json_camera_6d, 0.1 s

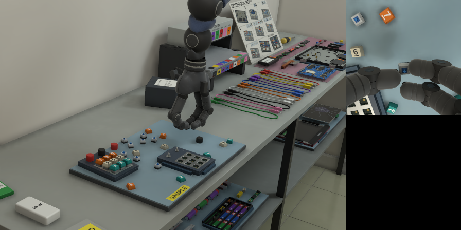R 45 36 1510, -8 92 37, 73 -20 66, 3, tips 0 -15 158, 15 15 161, -15 7 158. Base. Camera 654, 7 -93 -37
{"arm": {"position": [0.045, 0.036, 1.510], "rotation": [-0.680, -0.327, 0.656, 0.729, -0.198, 0.656], "gripper": 0.003, "thumb": [0.000, -0.015, 0.158], "index": [0.015, 0.015, 0.161], "middle": [-0.015, 0.007, 0.158]}, "base": [0.000, 0.000, 0.000]}

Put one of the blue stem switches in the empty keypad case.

{"arm": {"position": [0.048, 0.053, 1.469], "rotation": [-0.749, -0.300, 0.591, 0.658, -0.230, 0.717], "gripper": 0.000, "thumb": [0.000, -0.010, 0.156], "index": [0.015, 0.008, 0.158], "middle": [-0.015, 0.007, 0.158]}, "base": [0.000, 0.000, 0.000]}
